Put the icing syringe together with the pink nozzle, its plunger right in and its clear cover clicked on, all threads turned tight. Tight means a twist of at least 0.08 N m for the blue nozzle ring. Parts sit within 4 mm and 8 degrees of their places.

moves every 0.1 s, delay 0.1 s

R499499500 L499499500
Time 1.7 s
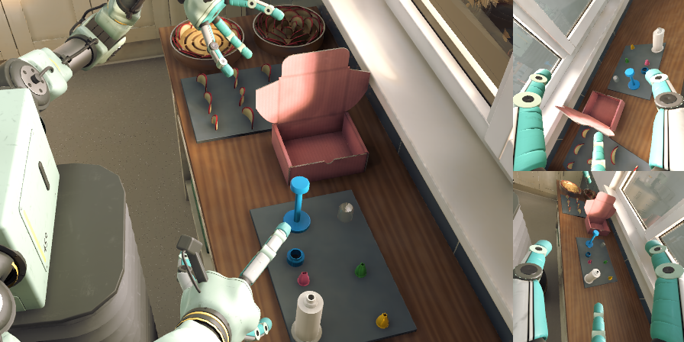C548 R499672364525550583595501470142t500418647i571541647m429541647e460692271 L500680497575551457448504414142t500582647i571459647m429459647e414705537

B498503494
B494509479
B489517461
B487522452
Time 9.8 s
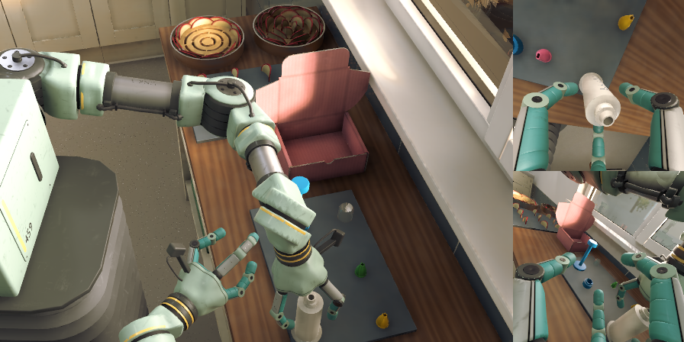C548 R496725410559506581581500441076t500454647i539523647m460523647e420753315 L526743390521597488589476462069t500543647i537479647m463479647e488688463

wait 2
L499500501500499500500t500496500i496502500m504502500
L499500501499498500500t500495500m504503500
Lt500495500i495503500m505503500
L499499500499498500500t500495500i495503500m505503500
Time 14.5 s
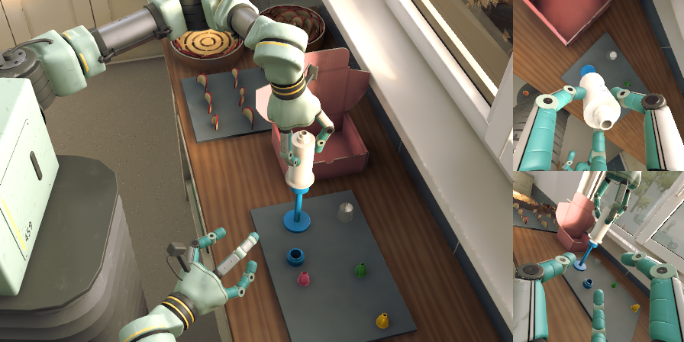C548 R496725410559506581581500441076t500454647i539523647m460523647e420753315 L524708455520598499598480506041t500529646i525485647m476486646e474665512

L500510498
L499511499
L498512500
L498517500
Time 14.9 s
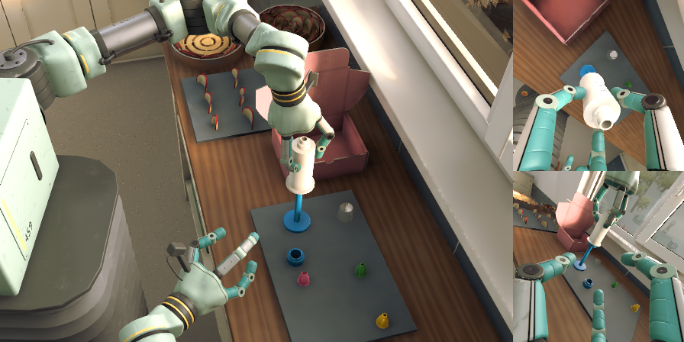C548 R496725410559506581581500441076t500454647i539523647m460523647e420753315 L525712454520598499598480505041t500528646i525485647m477486646e474667512

L499523500
L499533500500500499500
L499542500
L499545500
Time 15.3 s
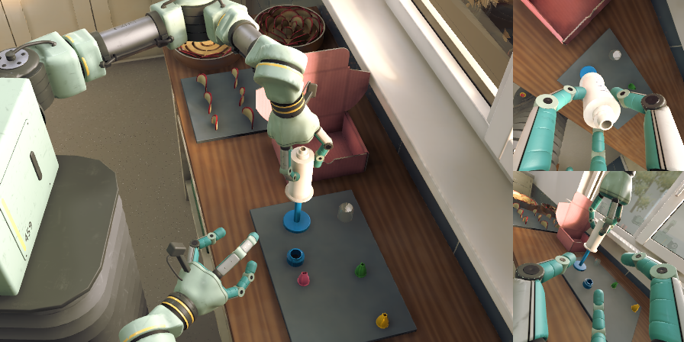C548 R496725410559506581581500441076t500454647i539523647m460523647e420753315 L525720454521598499598480506041t500528646i525485647m477486646e474671512

L499543500
L499535500
L498527499
L498519499
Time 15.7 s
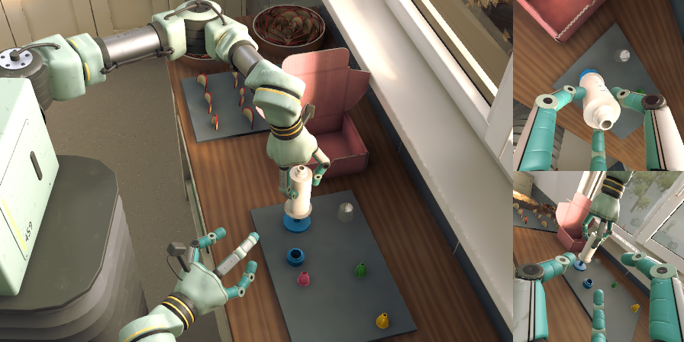C548 R496725410559506581581500441076t500454647i539523647m460523647e420753315 L525733455521598499598479506041t500528646i525485647m477486646e473680513

L499514499
L499508500
hold
hold
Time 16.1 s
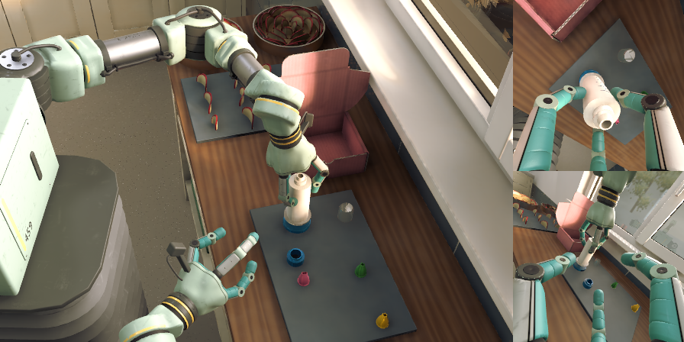C548 R496725410559506581581500441076t500454647i539523647m460523647e420753315 L525738454521598499598479506041t500528646i525486647m477486646e473683513

hold
L499500500500499500500t500494498i491506496m508505497
Lt500499500i499500500m501500500
L499500499500498500500t500501500i501499500m499499500
L499498499t500502500i502499500m498498500
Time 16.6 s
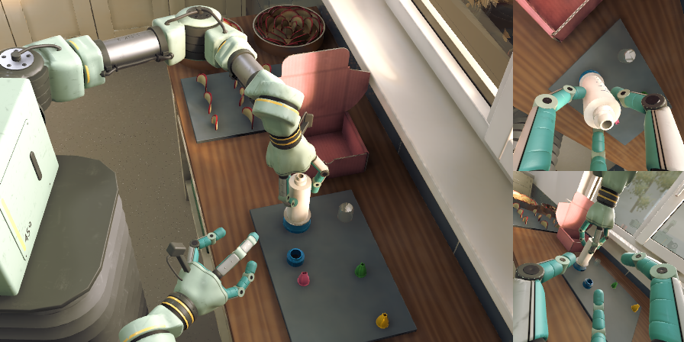C548 R496725410559506581581500441076t500454647i539523647m460523647e420753315 L525738455521598499598479506043t500530647i526485647m476485647e473683513

L499491499t500504500i503498500m497498500
L499480500t500508500i507496500m492496500
L499462499499499499500
L498447498498497499500t500504500i504498500
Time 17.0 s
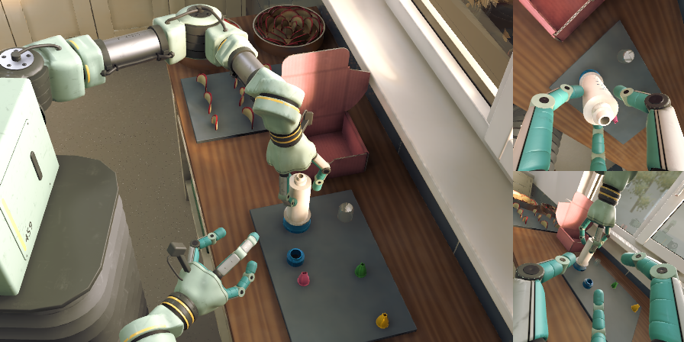C548 R496725410559506581581500441076t500454647i539523647m460523647e420753315 L525735454521598500598479507054t500536647i531482647m471482647e473682513

L498442490496493497500
L498447481494489496500m499500500e508479490
L498471465493485495500e512497482
L498497453491483494500e517516472
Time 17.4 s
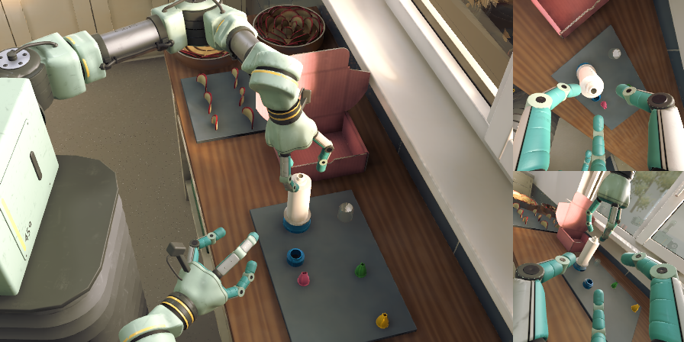C548 R496725410559506581581500441076t500454647i539523647m460523647e420753315 L525719451524597497596477516060t500538647i533481647m467481647e474674512

L498523446490481494500
L498540445489480493500e514541469
L497551447488479493500e510543472
L497555450487480493500e508538472
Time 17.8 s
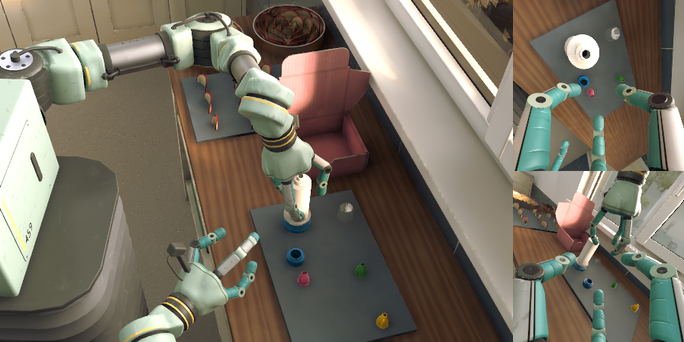C548 R496724410559506581581500441076t500454647i539523647m460523647e420753315 L525725435531595493589473537060t500538647i533481647m467481647e478681504

L497556455487481494500e506531476
L497552461488483495500e505523479
L497541472491487496500e503518485
L497529483493492498500e501515489
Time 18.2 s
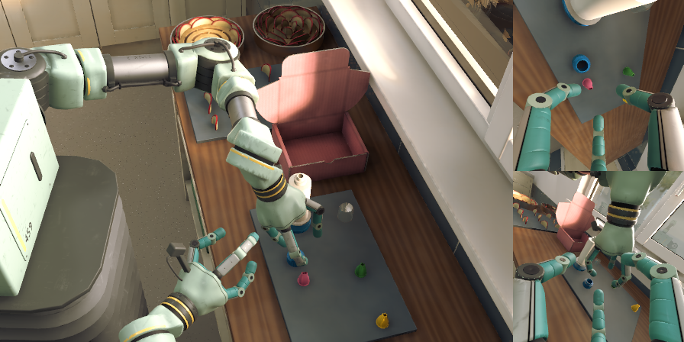C548 R496725410559506581581500441076t500454647i539523647m460523647e420753315 L524742422539591488578474557060t500538647i533481647m467481647e481691496

L498516492496495499500
L499508497
hold
hold
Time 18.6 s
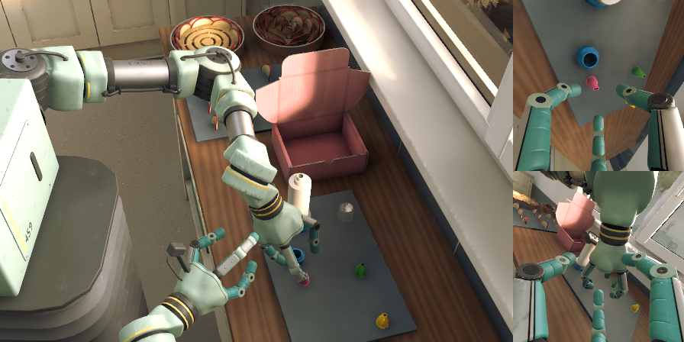C548 R496725410559506581581500441076t500454647i539523647m460523647e420753315 L524748419540590486574476562060t500538647i533481647m467481647e481694494

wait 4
L499498501
hold
hold
L500502501502500504500t500492500i492504500m507504500
L501507500503500509500t500498499i497502499m502501499
L503512499505500514500t500494499i491505498m508505498
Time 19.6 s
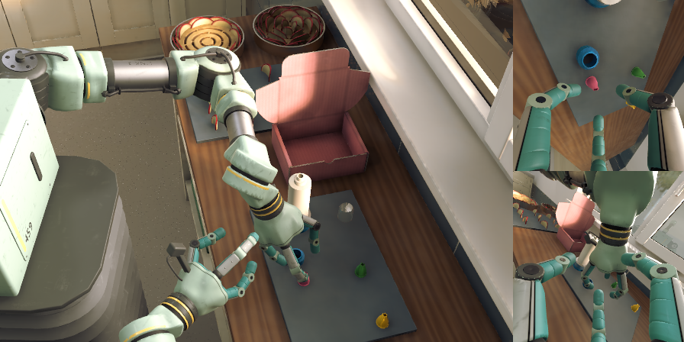C548 R496725410559506581581500441076t500454647i539523647m460523647e420753315 L524748419540591487574476563058t500537647i532482647m468482647e481694494

L505515498506500518500t500495500i495503500m504503500
L506516498507500520500t500496501m503502501
L507517498507500521500t500497501i497502501m502501501
L506517498507500521500t500498500i497501500m502501500
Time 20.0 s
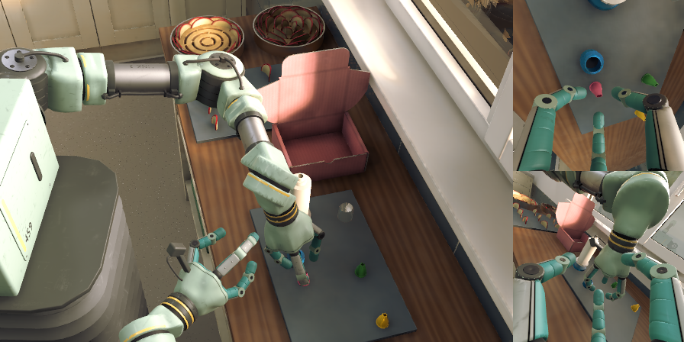C548 R496725410559506581581500441076t500454647i539523647m460523647e420753315 L525753419524597492578485561043t500530646i525486647m474485646e483693488

L505516498506500520500t500492498i491505497m509505497
L503513498504500515500t500497499i497502499m503501499
L502511499t500494498i493504497m508504497
L500507500t500502501i504498501m498498501
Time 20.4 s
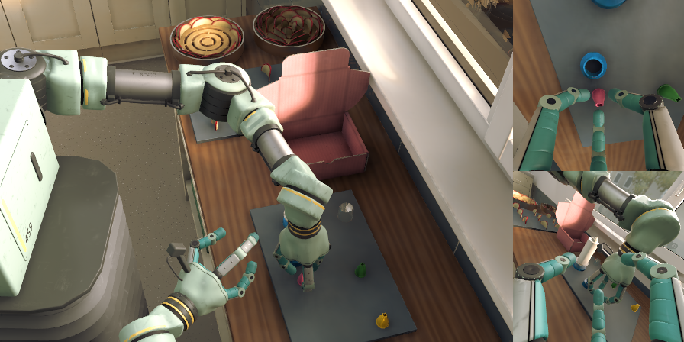C548 R496725410559506581581500441076t500454647i539523647m460523647e420753315 L527759418503600499579498561031t500524646i519489645m480488645e486692477

L499504501
Lm496498502
L499500500
hold
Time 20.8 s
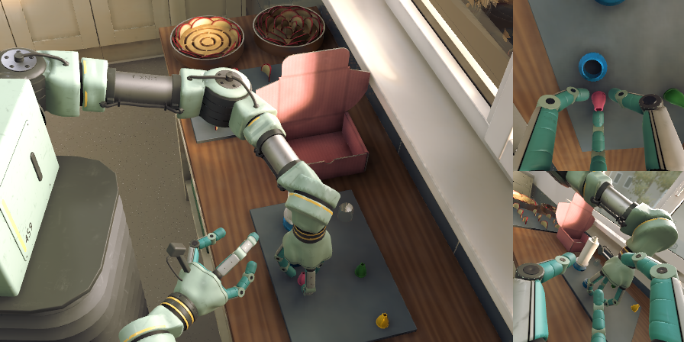C548 R496725410559506581581500441076t500454647i539523647m460523647e420753315 L527761418500600500579500561035t500526646i522488646m478487646e486693475

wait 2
Lt500496500i497502500m503502500
L499499501500499500500t500495500m504502500
Lt500495500i496502500m504502500
L499499501500498500500t500495500i496502500m504502500
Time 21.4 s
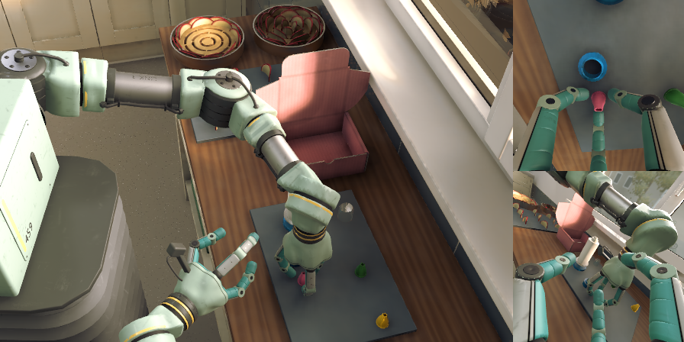C548 R496725410559506581581500441076t500454647i539523647m460523647e420753315 L527761418500600500579500561032t500523647i521488646m479488646e486693475

L499498500500498500500t500495500m504502500
L499498500500498500500t500495500i496502500m504502500
L499498500500498500500t500495500i496502500m504503500
L499497500500498500500t500495500i496502500m504503500
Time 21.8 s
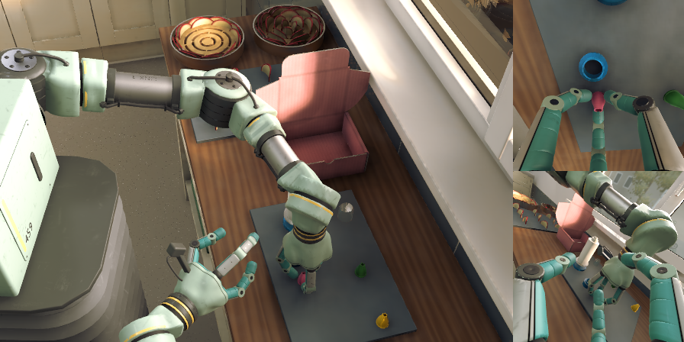C548 R496725410559506581581500441076t500454647i539523647m460523647e420753315 L527761418500600500578500562022t500517647i517490646m484490646e486693475

L499489501500498500500t500497500i499501500m502501500
L499477502500497499500t500497498i496503498m504503498
L498459506500494499500t500494496i491505495m509505495
L498444511500491500500t500491495i487507493m512508493
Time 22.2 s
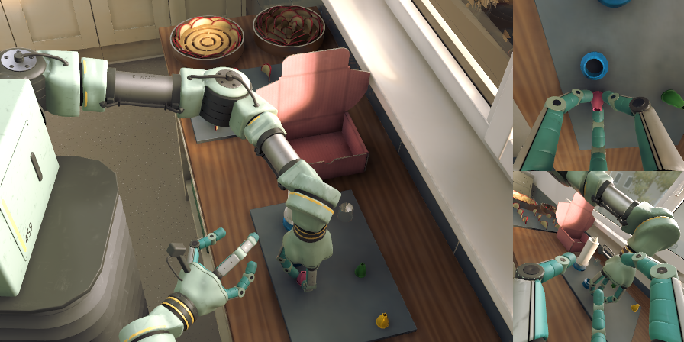C548 R496725410559506581581500441076t500454647i539523647m460523647e420753315 L527759418500600500577500564018t500515647i516491647m485491647e487692475

L497433520500487500500
L496430529500485500500i489506494m511507494
L496432540500484500500
L495436548500483501500
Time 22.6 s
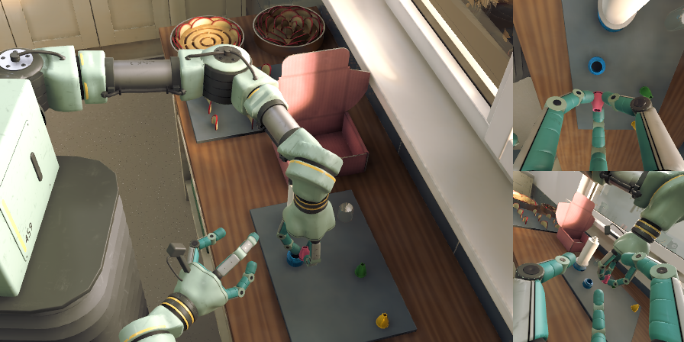C548 R496725410559506581581500441076t500454647i539523647m460523647e420753315 L527741423501600500569499573015t500514646i514492646m486492646e487681481

L495443556500482501500
L494450561500482500500
L494464563500483500500
L494478559500485500500
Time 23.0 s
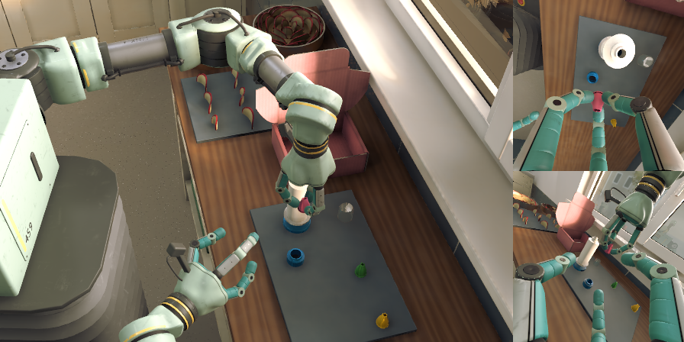C548 R496725410559506581581500441076t500454647i539523647m460523647e420753315 L526723438500600500554500584015t500514646i514492646m486492646e483670494

L495493544500489501500
L496503527500493501500
L498506512500496500500
L499505504
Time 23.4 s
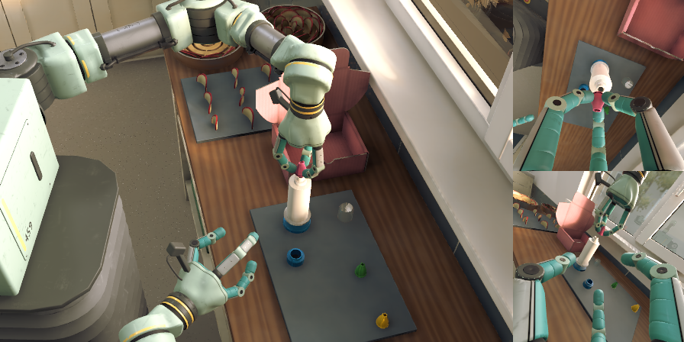C548 R496725410559506581581500441076t500454647i539523647m460523647e420753315 L525718454500600500542500591015t500514646i514492646m486492646e478667506

hold
hold
hold
L499502500
L500506500
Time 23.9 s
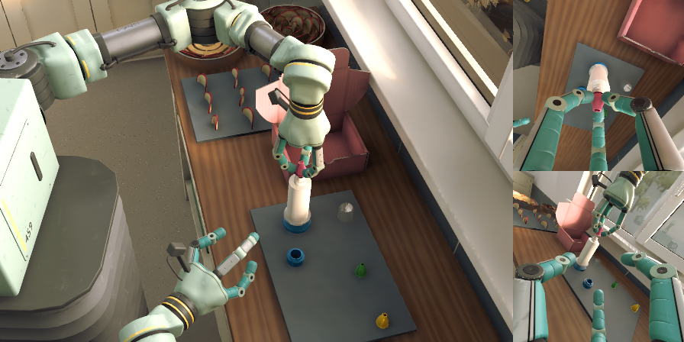C548 R496725410559506581581500441076t500454647i539523647m460523647e420753315 L525720455500600500541500591015t500514646i514492646m486492646e477668507

L500508500
L500509500
L499509500
L499509500
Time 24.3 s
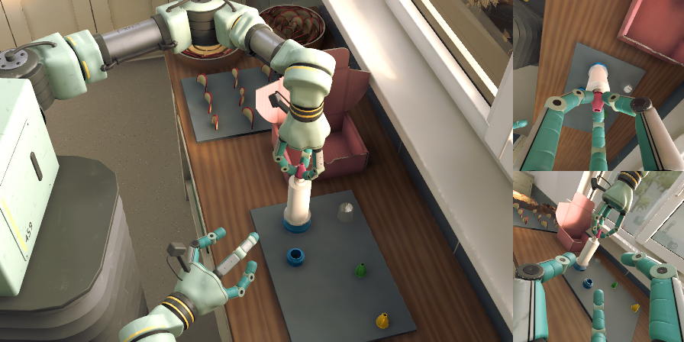C548 R496725410559506581581500441076t500454647i539523647m460523647e420753315 L525722455500600500541500591015t500514646i514492646m486492646e477670507

hold
hold
hold
hold
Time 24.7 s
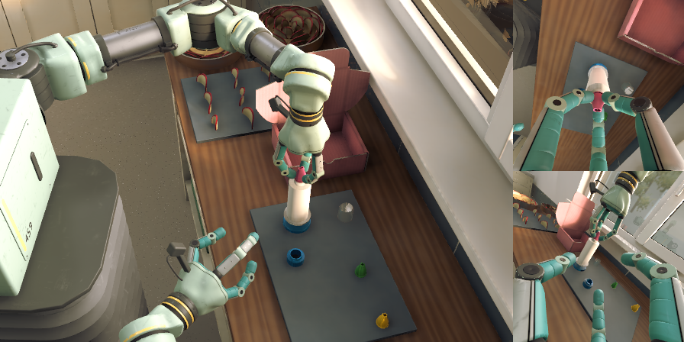C548 R496725410559506581581500441076t500454647i539523647m460523647e420753315 L525725455500600500541500591015t500514646i514492646m486492646e477671507

hold
Lt500496498i494503497m506503497
L499498499500499500500t500499500i499500500m500500501
L499491499t500502500i501499500m499499500
L499482499500498500500t500503500i502499500m497499500
L498470497500493498500t500504499i503498499m497498499
L497461494499487495500t500509500i507496500m493496500
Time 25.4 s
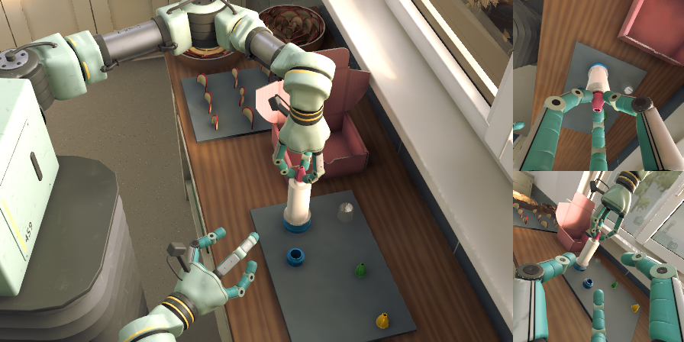C548 R496725410559506581581500441076t500454647i539523647m460523647e420753315 L525723455500600500540500592019t500516646i516491646m484491647e477670507

L495458486498482492500t500516500i514492500m486492500
L494462478497478491500t500515501i512493501
L492477468496477491500e507502488
L491493462495476491500e509515486
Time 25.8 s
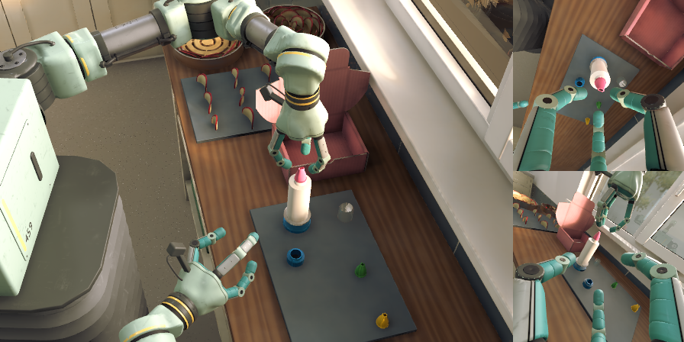C548 R496725410559506581581500441076t500454647i539523647m460523647e420753315 L524712452507600499525500597045t500531646i526485646m474485646e477665507

L491512461494476491500
L492524465493475491500
L492534471493475492500
L493540477492476492500
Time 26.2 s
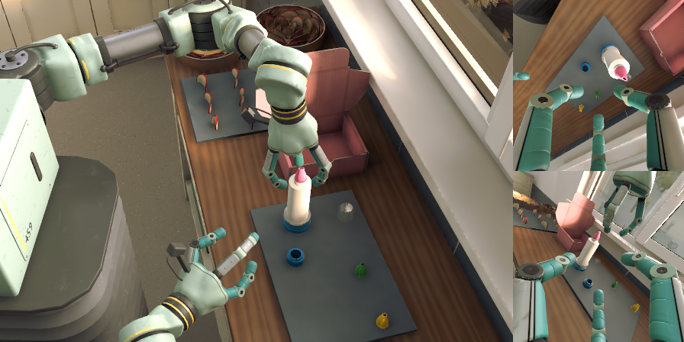C548 R496725410559506581581500441076t500454647i539523647m460523647e420753315 L522712441517599496500504600053t500535647i530483646m470483646e480671503

L494544481491476492500
L495546486491476492500
L496546489490476491500
L496547492490476492500
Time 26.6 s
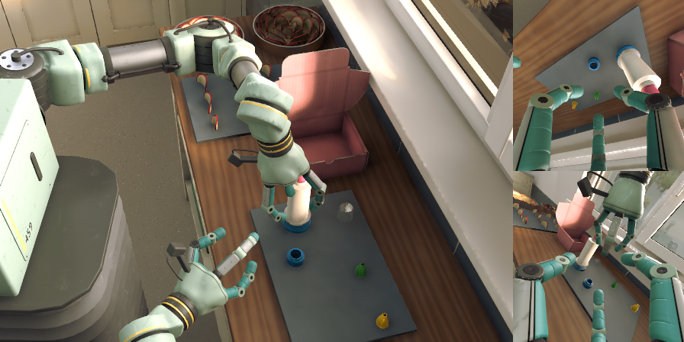C548 R496725410559506581581500441076t500454647i539523647m460523647e420753315 L521726434526596494475513596053t500535647i530483646m470483646e480685501

L497547494489477492500
L497546496490478493500e485545502
L498537498491483494500e487532503
L498527499494488496500e491519504
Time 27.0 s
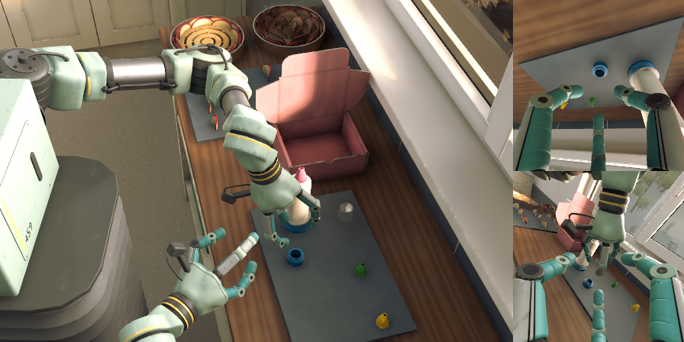C548 R496725410559506581581500441076t500454647i539523647m460523647e420753315 L521740432536593491454526585053t500535647i530483646m470483646e476699501

L499515500e495509503
L498508500e498504501
hold
hold
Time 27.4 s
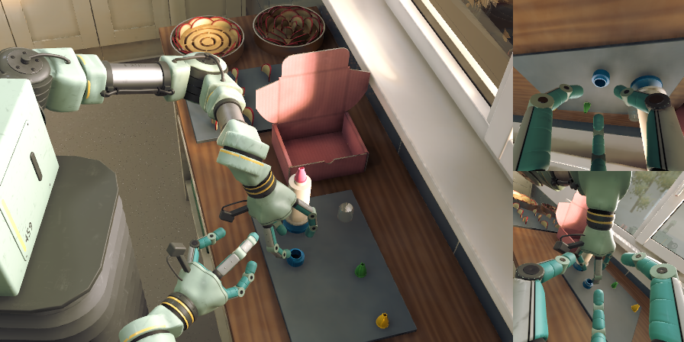C548 R496725410559506581581500441076t500454647i539523647m460523647e420753315 L521747432540591490446532578053t500535647i530483646m470483646e474704503

hold
hold
L500503499501500504500
L502507499502500509500
L504512498503500514500
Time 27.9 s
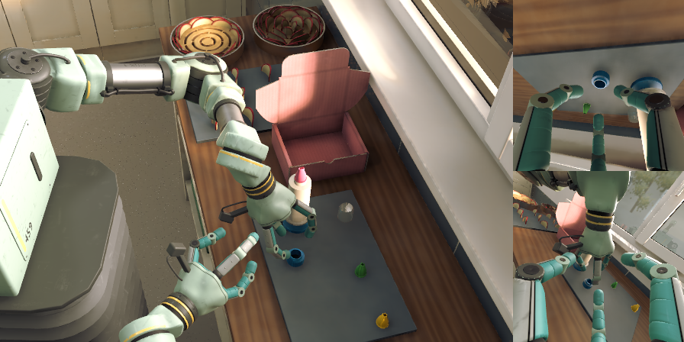C548 R496725410559506581581500441076t500454647i539523647m460523647e420753315 L520748432540591490446532578053t500535647i530483646m470483646e474704502

L506515498504500518500
L506518498505500520500
L506519498505500521500
L505519498505500521500
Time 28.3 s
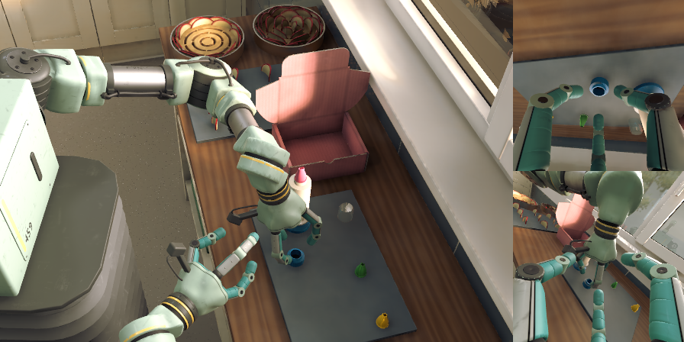C548 R496725410559506581581500441076t500454647i539523647m460523647e420753315 L522753431524597494442519579053t500535647i530483646m470483646e477703497

L505518498504500520500
L503515499503500514500
L502512499
L500507500
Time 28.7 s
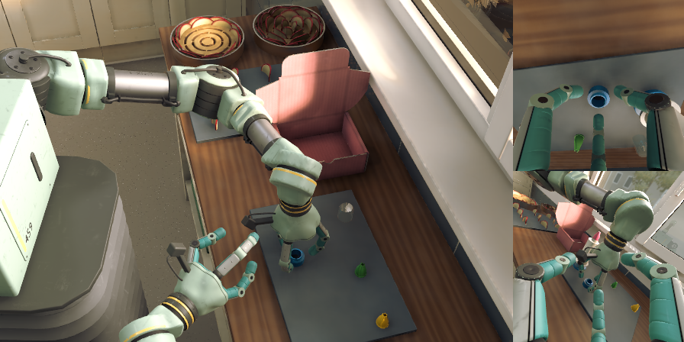C548 R496725410559506581581500441076t500454647i539523647m460523647e420753315 L523759431503600499439502580053t500535647i530483646m470483646e481702489

hold
L499501500
L499500500
hold
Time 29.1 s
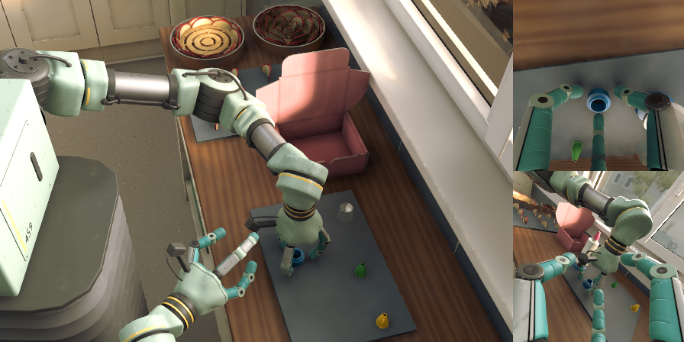C548 R496725410559506581581500441076t500454647i539523647m460523647e420753315 L523761431500600500440500580053t500535647i530483646m470483646e481702487

hold
hold
Lt500494500i496502500m504502500
L499498500500501500500
L499499500500502500500i496502500
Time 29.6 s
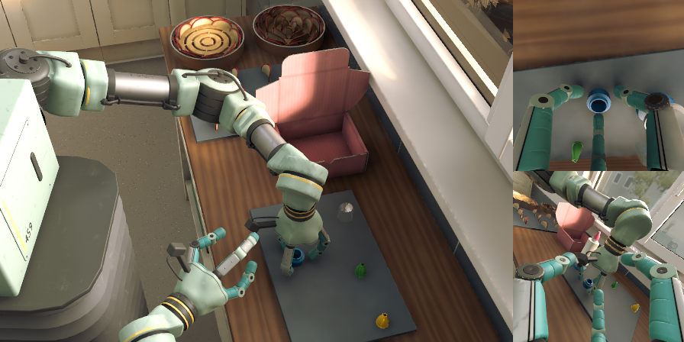C548 R496725410559506581581500441076t500454647i539523647m460523647e420753315 L523761431500600500440500580050t500532647i528484646m471483646e481703487

Lt500494500i496502500m504502500
L499499500500502500500t500494500i496502500m504502500
L499498500500502500500i496502500m504502500
L499498500500502500500t500494500i496502500m504502500
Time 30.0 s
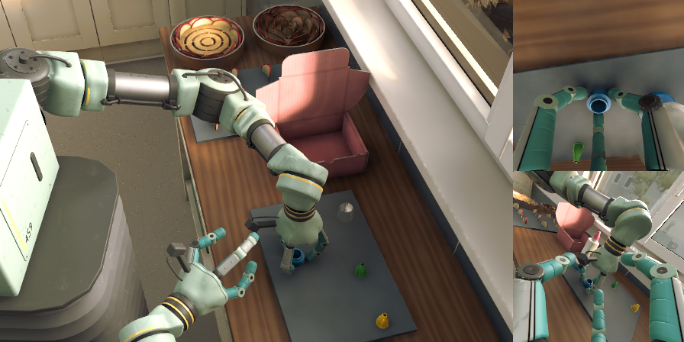C548 R496725410559506581581500441076t500454647i539523647m460523647e420753315 L523761431500600500441500581038t500525647i524486646m476486646e481702487

L499497500500502500500t500494500i496502500m504502500
L499491501t500494500i496503500m504502500
L499481501500502500500t500496498i495503498m504503498
L499465501500504500500t500491495i487508494m512508494
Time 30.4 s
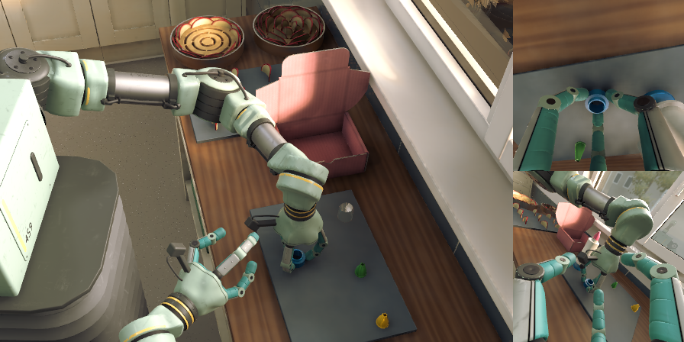C548 R496725410559506581581500441076t500454647i539523647m460523647e420753315 L523760431500600500443500582032t500521648i522487647m478486647e481702487

L499450502500507500500t500485492i480512489m519512489
L499438503500510500500t500484492i480512489m520512489
L499432505500512500500
L499429508500514500500i480510490
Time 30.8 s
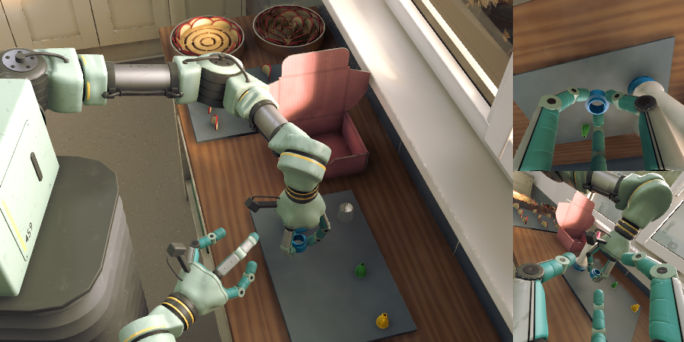C548 R496725410559506581581500441076t500454647i539523647m460523647e420753315 L523746431500600500449500586029t500520646i521489646m479487646e483694489

R500499501 L499429511500515500500m519511490
R504501508 L499430517500515500500
R511504517 L499432524500515500500
R520510530 L500440535500516500500
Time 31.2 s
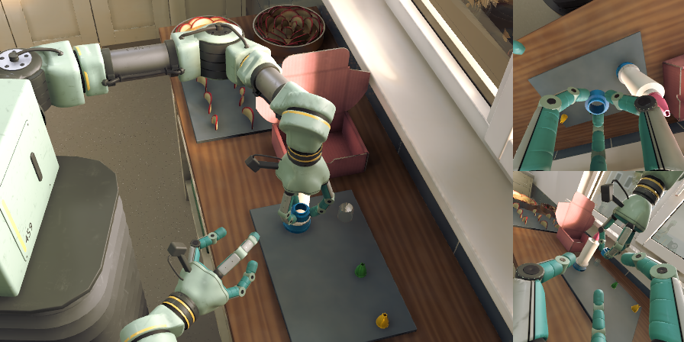C548 R496725411559506581581500441076t500454647i539523647m460523647e421753316 L524725435500600500463500593029t500519646i520488646m479487646e484678492

R527516540 L501452544500516500500
R532523548 L501474549500515500500
R535526552 L501493547500512500500
R535529553 L500506535500509500500
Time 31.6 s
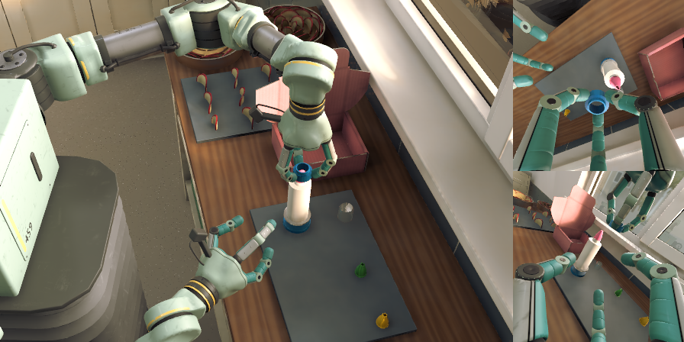C548 R505730422558506581581500441076t500454647i539523647m460523647e426755326 L524711448501600500478500598029t500519646i520488646m479487646e481666500

R535530552 L500510521
R533527549 L499508509501503500500
R531523545 L499504503t500486493i479509489
R529514542
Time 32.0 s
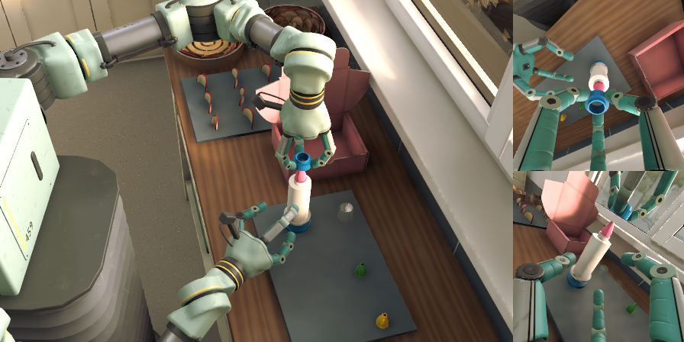C548 R516739438558506581581500442076t500454647i539523647m460523647e434756340 L525714455500600500485500599029t500519646i520488646m479487646e478667506

R526507539
R520502531
R514500521 L499499499
R508499511
